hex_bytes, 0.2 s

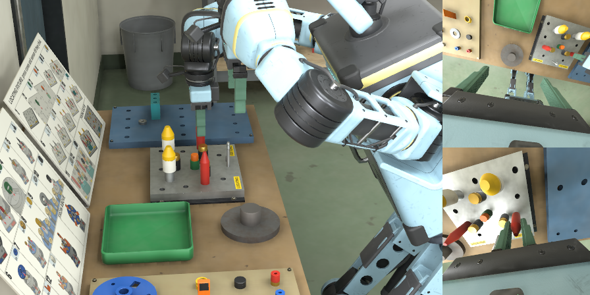R -52 782 1591, 1 100 0, -9 0 100, 20. L 28 574 1320, 0 100 0, -9 0 100, 110. Base. Camera 855, 0 46 89, 100 0 0

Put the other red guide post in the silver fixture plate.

808804843800800800FFF800800800800800800000800800800
